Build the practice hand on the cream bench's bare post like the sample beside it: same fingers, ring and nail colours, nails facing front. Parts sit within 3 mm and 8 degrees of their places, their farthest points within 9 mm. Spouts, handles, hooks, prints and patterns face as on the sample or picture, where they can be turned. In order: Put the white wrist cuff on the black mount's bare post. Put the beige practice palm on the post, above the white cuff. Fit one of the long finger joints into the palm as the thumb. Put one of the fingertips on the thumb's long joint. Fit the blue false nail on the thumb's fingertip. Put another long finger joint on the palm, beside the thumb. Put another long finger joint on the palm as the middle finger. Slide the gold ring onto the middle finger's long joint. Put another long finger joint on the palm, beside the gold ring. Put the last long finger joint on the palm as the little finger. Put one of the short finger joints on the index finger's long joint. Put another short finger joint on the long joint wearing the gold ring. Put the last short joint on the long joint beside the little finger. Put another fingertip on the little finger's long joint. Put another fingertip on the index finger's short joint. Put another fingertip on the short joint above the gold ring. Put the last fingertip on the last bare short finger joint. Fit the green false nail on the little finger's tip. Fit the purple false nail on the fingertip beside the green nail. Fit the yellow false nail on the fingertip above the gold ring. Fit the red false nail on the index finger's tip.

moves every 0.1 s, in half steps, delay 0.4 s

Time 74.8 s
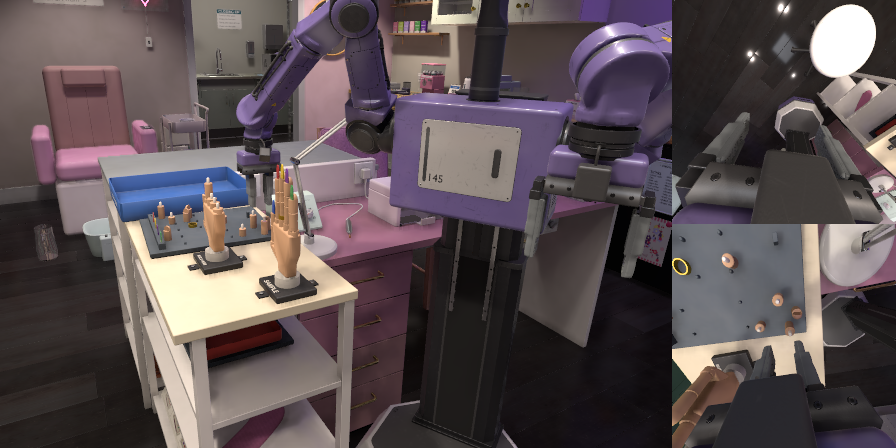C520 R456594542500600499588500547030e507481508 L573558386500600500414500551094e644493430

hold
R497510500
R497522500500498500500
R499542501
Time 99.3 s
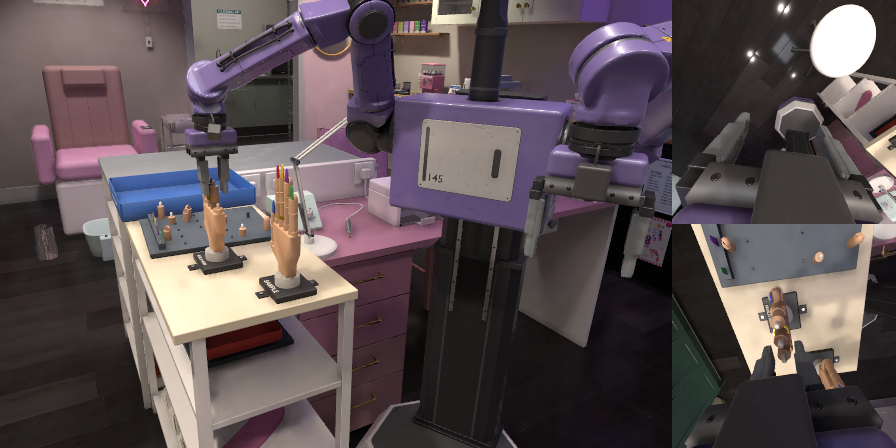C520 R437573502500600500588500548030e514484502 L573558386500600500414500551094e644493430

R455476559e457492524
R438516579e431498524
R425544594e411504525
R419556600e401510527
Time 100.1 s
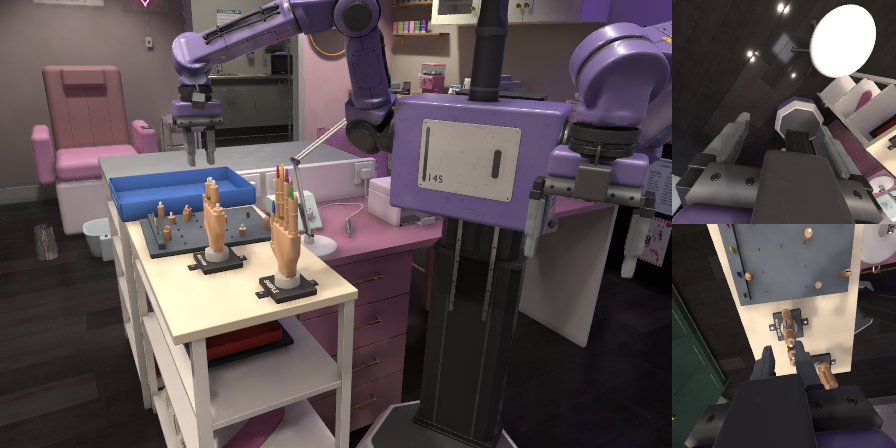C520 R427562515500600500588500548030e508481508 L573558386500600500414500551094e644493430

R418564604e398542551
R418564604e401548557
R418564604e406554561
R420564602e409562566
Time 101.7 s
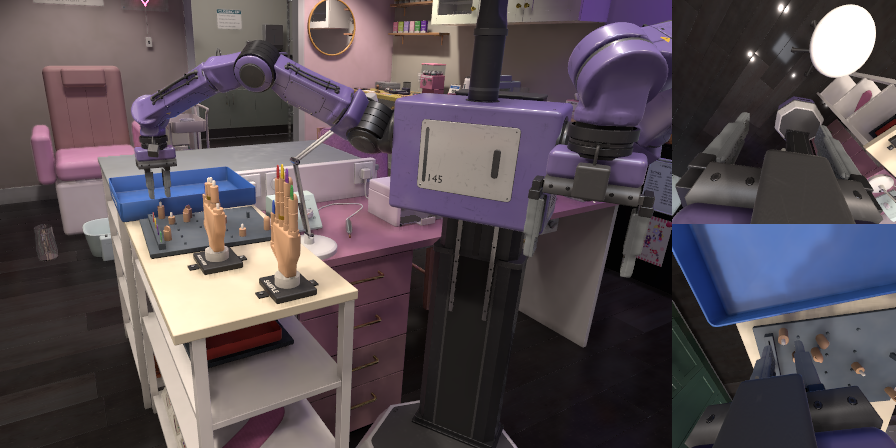C520 R385597569500600500588500547030e457511540 L572558386500600500414500551094e644493430

R500510500
R500520500
R500540500
R497552500
R499552501
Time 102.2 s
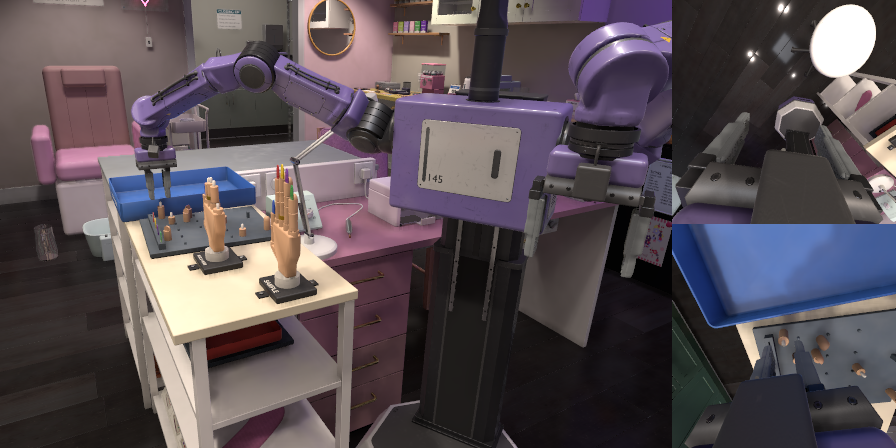C520 R384598569500600500588500547030e457511540 L573558386500600500414500551094e644493430

R500540500
R500524500
hold
hold
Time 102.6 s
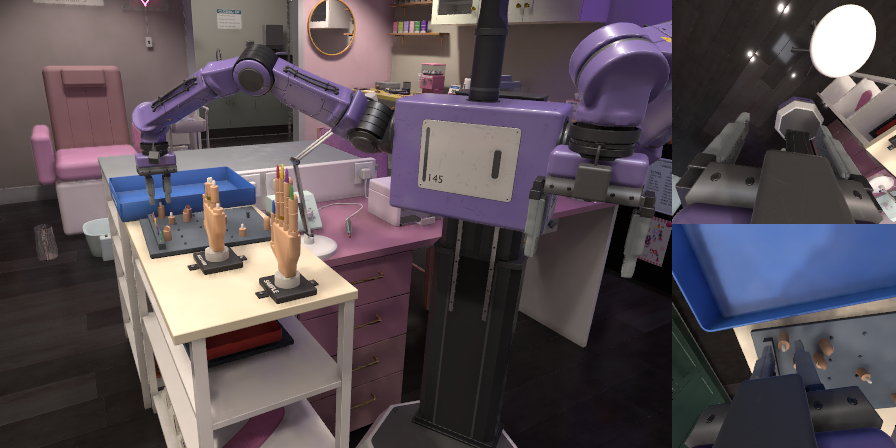C520 R384603569500600500588500547030e456514541 L573558386500600500414500551094e644493430

hold
R500500500500500500470
hold
hold
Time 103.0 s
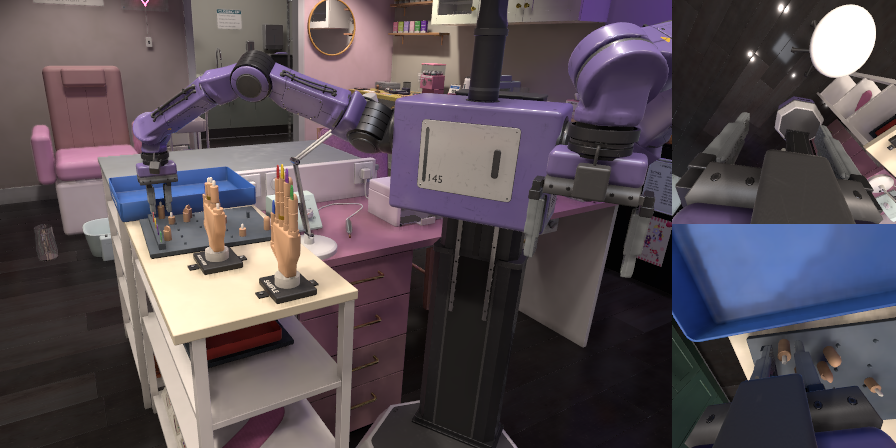C520 R384608569500600500588500547030e455517541 L573558386500600500414500551094e644493430

hold
R500498500
R501490499
R503476497
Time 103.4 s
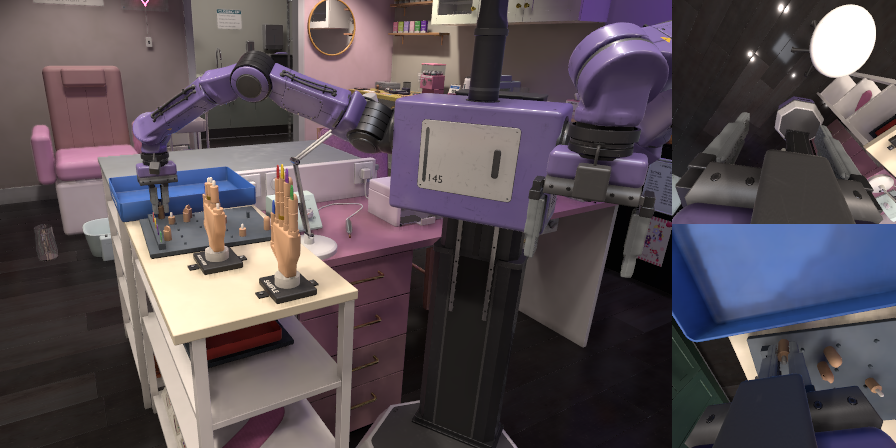C520 R384608569500600500588500547016e455517541 L573558386500600500414500551094e644493430

R512454487
R522432472
R541418448
R557410427
R570410412
R577410405e581416427
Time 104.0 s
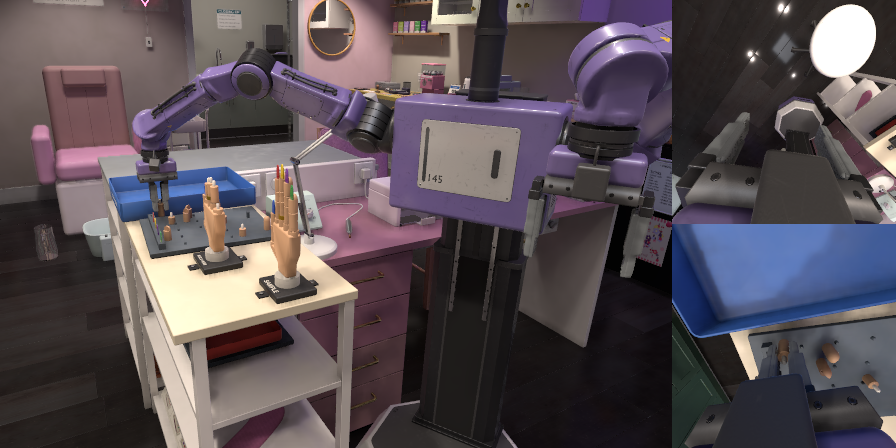C520 R385605568500600500588500547016e456515541 L572558386500600500414500551094e644493430

R578412403e588422428
R579414402e592430432
R579414402e597438439
R581416400e600446445
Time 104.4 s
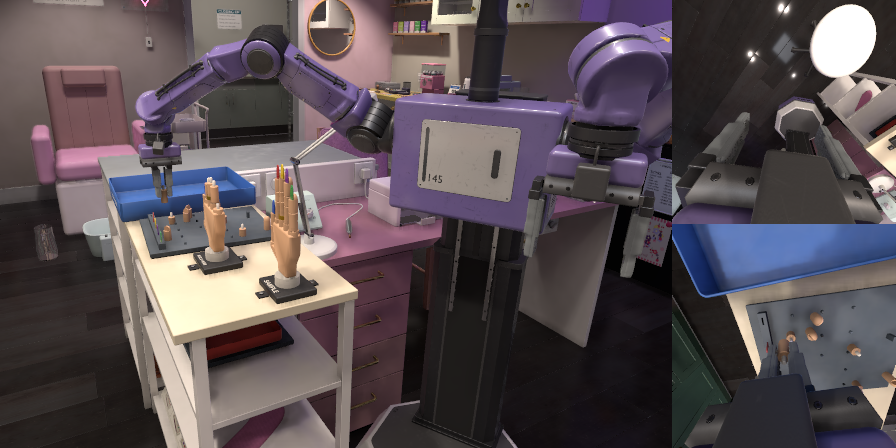C520 R392592558499600500588501547016e464502532 L573558386500600500414500551094e643493430

R581414400e603454450
R581414400e605460454
R579416399e605468460
R579420399e603474466
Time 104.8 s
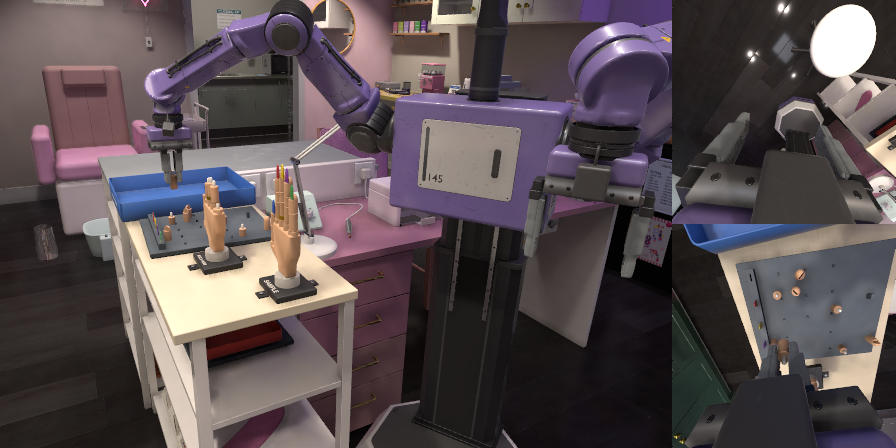C520 R404578543499600500588501547016e478490521 L573558386500600500414500551094e643493430

R582432396e601482467
R586446392e600490469
R587470390e594498466
R586494392e586506467
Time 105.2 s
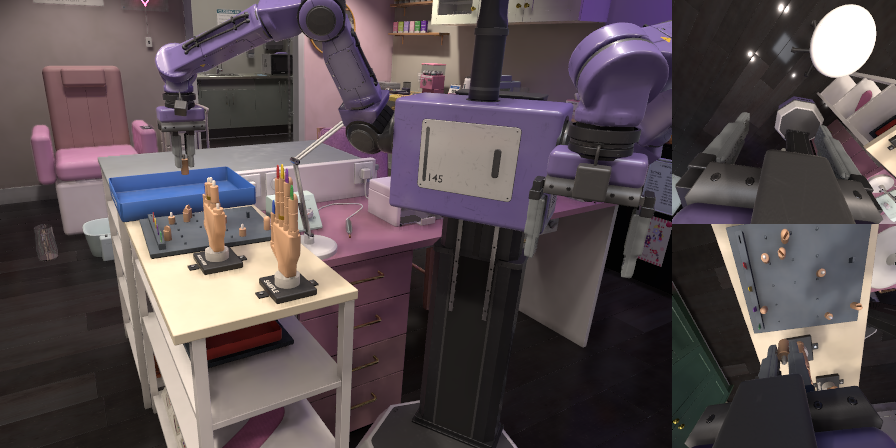C520 R416565528499600500588501547016e495483514 L573558386500600500414500551094e643493430

R573526409e565512466
R554554430e537510479
R533572457e509504492
R516576479
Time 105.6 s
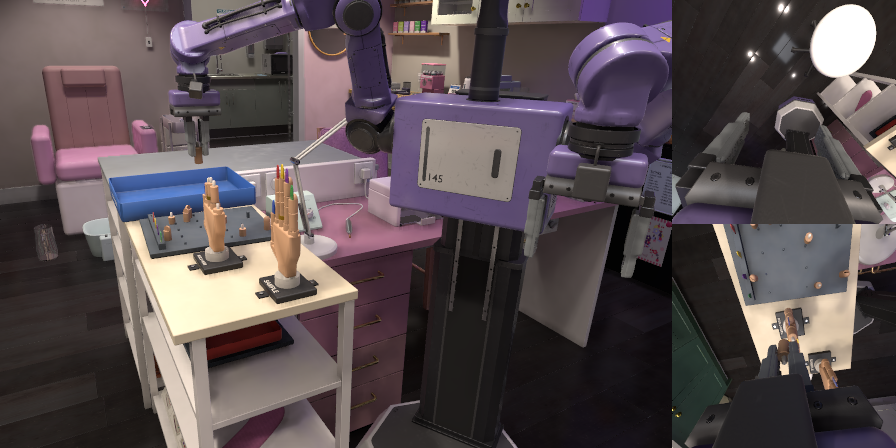C520 R429555511499600500588501547016e511481508 L573558386500600500414500551094e643493430

R507560493
R501542499
hold
hold
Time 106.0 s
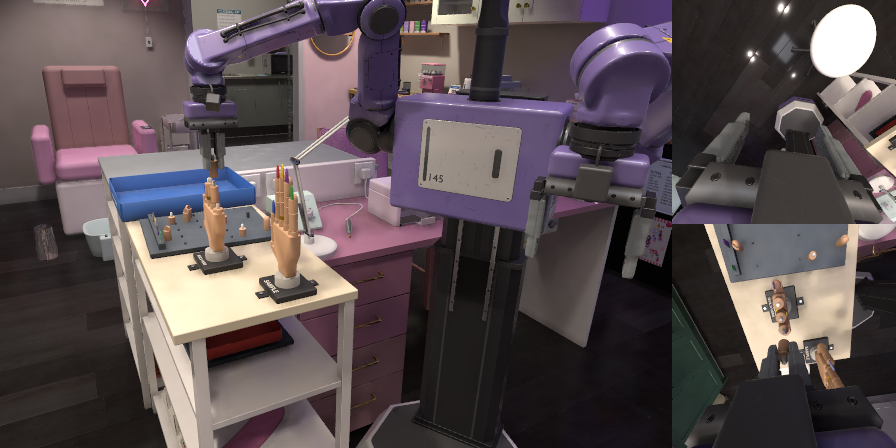C520 R439561499500600500588500547016e519482504 L573558386500600500414500551094e644493430

hold
hold
R501508501
R503518503
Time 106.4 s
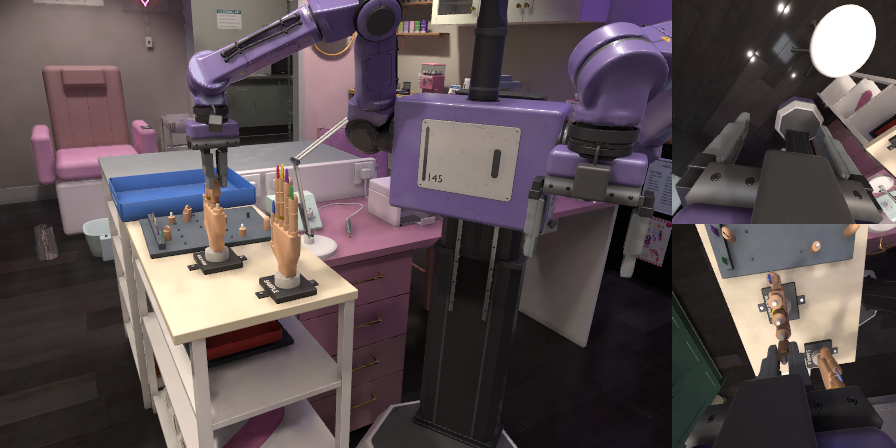C520 R440569498500600500588500547016e517483504 L573558386500600500414500551094e644493430

R503526503
R501528501
R500528500
R500528500
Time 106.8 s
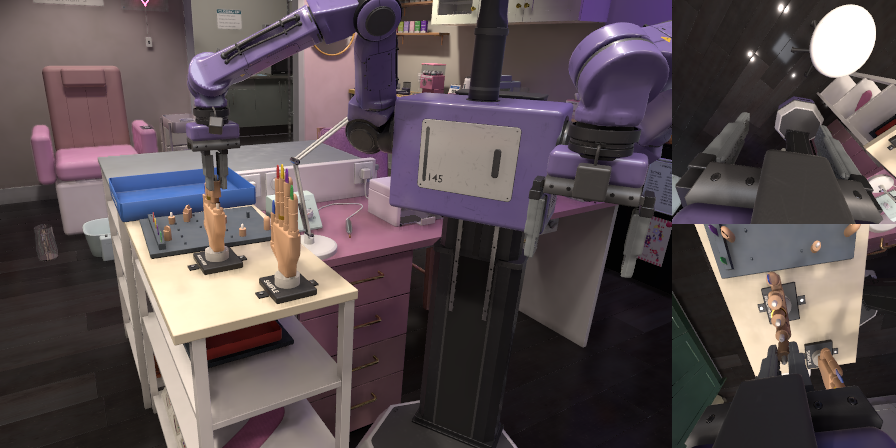C520 R440570498500600500588500547016e517483503 L573558386500600500414500551094e644493430

R500530500
R500538500
R500542500
R500544500
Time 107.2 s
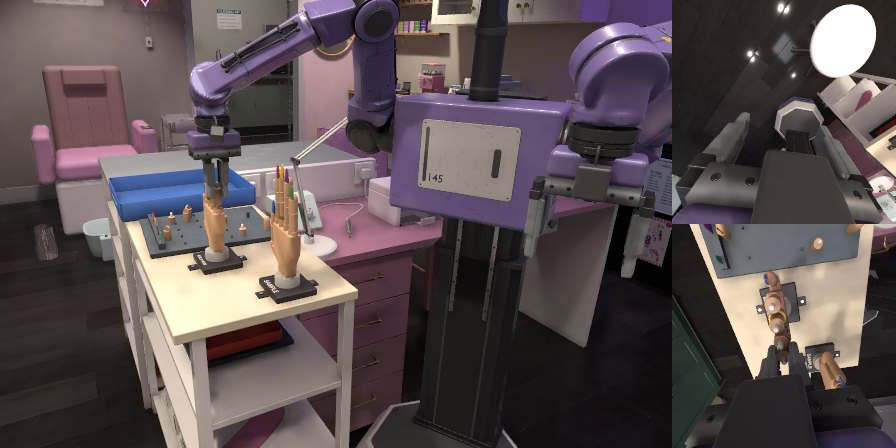C520 R440574498500600500588500547016e516483503 L573558386500600500414500551094e644493430

R500542500
hold
R500526500
R500516500
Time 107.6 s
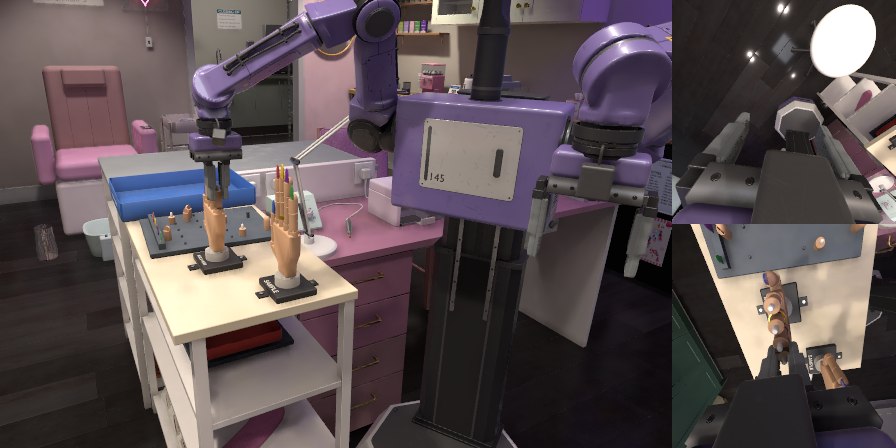C520 R440575498498600500588502547016e515484502 L574558386500600500414500551094e644493430

R500508500
R500500500
R500498500
hold
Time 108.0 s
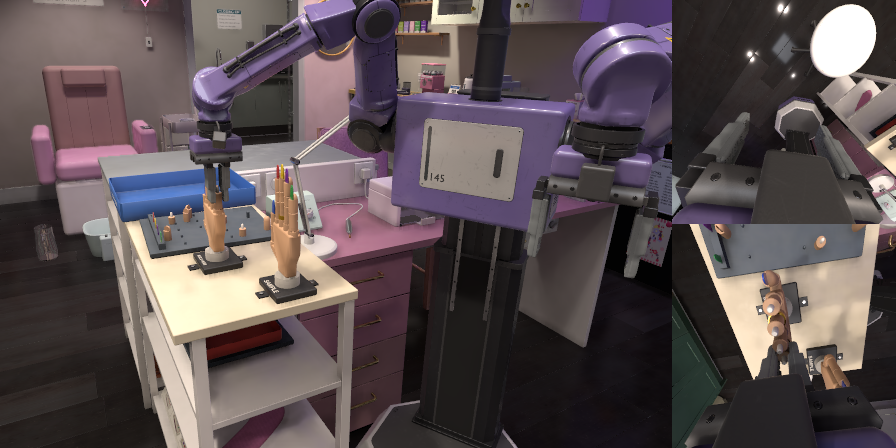C520 R440576498498600500588502547016e515484502 L574558386500600500414500551094e644493430

hold
hold
R500498500499500499512
hold
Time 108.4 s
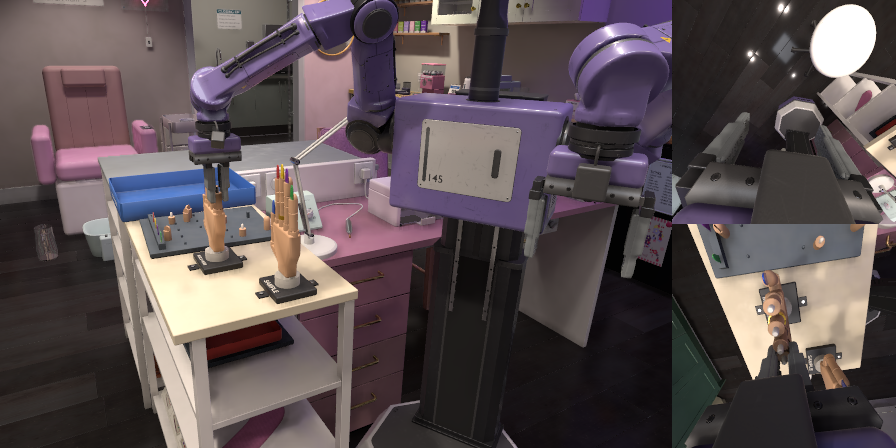C520 R440576498500600500588500547016e515484502 L573558386500600500414500551094e644493430

hold
hold
R500498500
R500484500
R500466500
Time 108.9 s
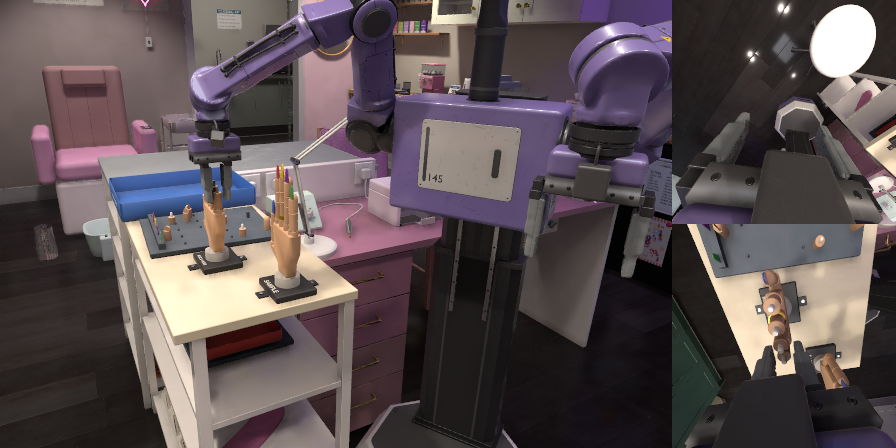C520 R440576498500600500588500547028e515483503 L573558386500600500414500551094e644493430

R502438504e525490511
R502416513
R503416532
R506436556
R507482579
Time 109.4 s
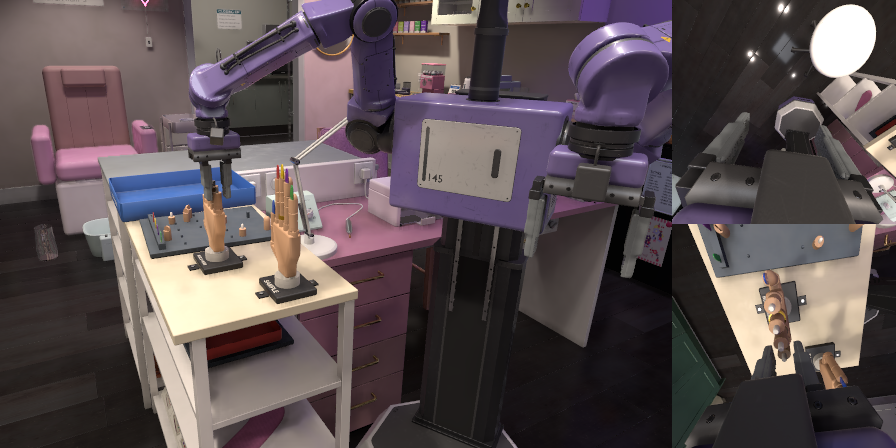C520 R440574498500600499588500547028e515483503 L573558386500600500414500551094e644493430

R508528593
R510568597
R510592594500498500496
R511604590e451502507
